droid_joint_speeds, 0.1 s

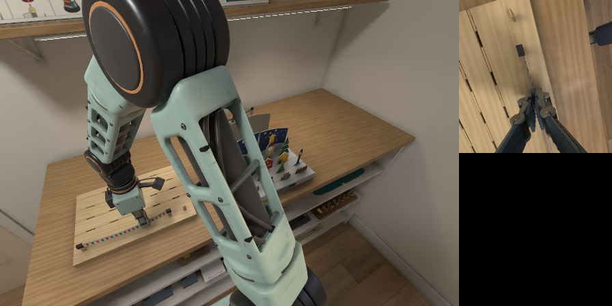R joints -18 24 10 119 -6 38 -58, 402 185 48, 0 0 -100, -100 0 0, 2. Torso joints 344. Base. Head -27 43. Camera -6 98 636, 66 -33 -68, -45 -89 0

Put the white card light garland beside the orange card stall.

[0.03, -0.11, 0.03, -0.04, 0.03, 0.15, -0.03, 1.00, 0.000, 0.000, 0.000, 0.00, 0.00, 0.00]
